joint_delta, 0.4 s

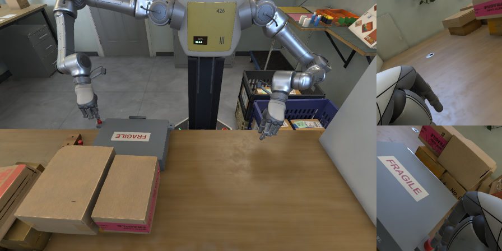R joints 20 106 -60 106 -59 11 150, 464 -503 119, 0 0 -100, 96 27 0, 0, tips 23 48 87, 19 52 135, 7 47 80, -11 43 71. L joints 13 54 -19 123 -141 62 -139, 527 212 94, 13 -23 -96, -98 12 -16, 16, tips 15 -28 134, 16 -73 136, 7 -47 80, -11 -43 72. Torso joints 697. Base. Camera 1099 -71 682, -72 -3 -69, -3 100 -1

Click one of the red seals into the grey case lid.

R499495499497499498498500t500500501i500501500m500500500r500500500 L500500500500500500500501t500500500i500500500m500500500r500500499 B500500500
